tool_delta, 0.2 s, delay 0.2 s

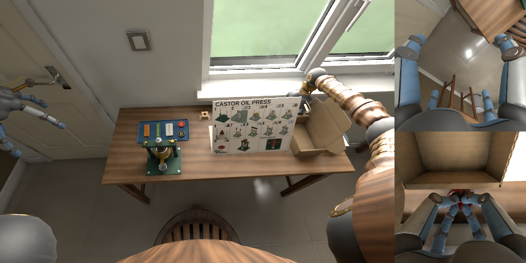R 562 825 664, 0 100 5, -74 -4 67, 15, tips 0 -17 179, 18 0 178, 1 18 179, -18 0 179. L -631 539 363, 0 100 0, 100 0 5, 195, tips 0 110 179, 110 0 179, 0 -110 179, -110 0 179. Base. Camera 854, 0 84 54, 100 0 0

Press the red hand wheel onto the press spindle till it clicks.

R498503435500500500485t500512493i484500490m498481489r518501490 L500500500 B500500500
